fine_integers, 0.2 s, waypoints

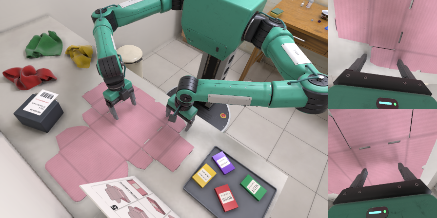R 672 -48 37, 0 25 -97, -100 2 0, 92. L 564 151 23, -1 -7 -100, -1 -100 7, 92. Base. Camera 1008 375 737, -51 -34 -79, -63 78 6
67178,-4788,3654,-20686,21055,2603,9200,56365,15076,2271,30733,-114,-155,9200,0,0,0

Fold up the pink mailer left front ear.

67202,-4804,1114,-20676,21049,2598,9200,56388,15033,1179,30775,-134,-96,9200,-2,-1,-2
